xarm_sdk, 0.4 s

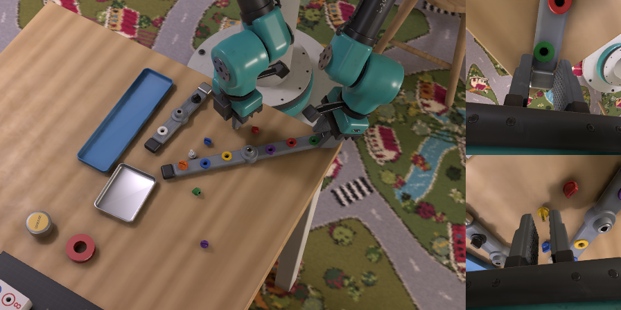R 662 -26 44, 0 0 -100, 67 74 0, 17. L 667 160 22, 15 -37 -92, -93 -37 0, 27. Camera 1473 47 1301, -50 -5 -87, -13 99 2
right.set_servo_cartesian([662.4, -26.5, 44.2, 179.8, 0.0, 138.1])
right.set_gripper_position(150)
left.set_servo_cartesian([666.9, 159.5, 21.9, -179.7, -23.7, -68.3])
left.set_gripper_position(246)

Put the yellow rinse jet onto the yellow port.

right.set_servo_cartesian([662.1, -27.0, 23.5, 179.7, -0.1, 138.3])
left.set_servo_cartesian([666.9, 159.4, 21.9, -179.7, -23.9, -68.3])
left.set_gripper_position(0)
